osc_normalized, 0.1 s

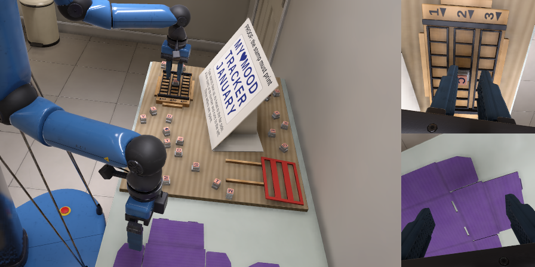R 301 -419 126, 0 0 -100, 50 87 0, 94. L 531 202 91, -1 -1 -100, -90 44 0, 28. Base. Camera 198 -880 839, 30 68 -67, 95 -30 12

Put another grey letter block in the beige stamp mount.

[0.000, 0.000, 0.000, 0.000, 0.000, 0.000, -1.00, -0.108, -0.112, 0.016, 0.000, -0.002, -0.224, 0.41, 0.000, 0.000, 0.000]
